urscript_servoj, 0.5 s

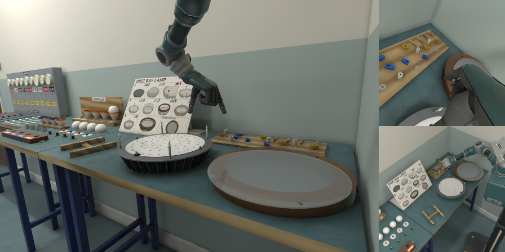R joints 76 46 -101 86 49 -90 139, 578 -317 144, 12 1 -99, 4 -100 -1, 72, tips 16 -12 123, 15 106 124, 6 43 74, -10 40 66, -22 40 59. Torso joints 826. Base. Camera -124 -543 249, 90 38 -21, 37 -93 -5
servoj([1.3183, 0.8042, -1.7611, 1.4971, 0.8635, -1.5653, 2.4212])
rq_move(65)
set_thumb([0.016, -0.012, 0.123])
set_index([0.015, 0.106, 0.124])
set_middle([0.006, 0.043, 0.074])
set_ring([-0.010, 0.040, 0.066])
set_little([-0.022, 0.040, 0.059])
set_torso([0.826])
set_base([0.000, 0.000, 0.0000])

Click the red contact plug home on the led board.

servoj([1.3216, 0.8156, -1.7616, 1.5231, 0.8599, -1.5749, 2.4334])
rq_move(64)
set_index([0.016, 0.105, 0.124])
set_middle([0.006, 0.044, 0.075])
set_little([-0.021, 0.040, 0.059])
set_base([0.077, -0.025, 0.1714])
